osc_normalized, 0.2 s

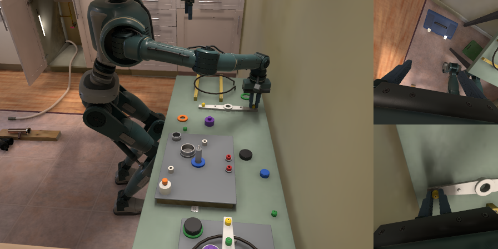R 576 -243 29, 1 0 -100, -99 14 -1, 15. L 385 402 250, 0 0 -100, 0 -100 0, 110. Base. Camera 109 -1303 741, 12 80 -59, 99 -15 0

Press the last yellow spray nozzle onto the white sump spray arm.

[-0.008, 0.000, -0.051, 0.000, 0.000, 0.000, 1.00, 0.000, 0.000, 0.000, 0.000, 0.000, 0.000, -1.00, 0.000, 0.000, 0.000]
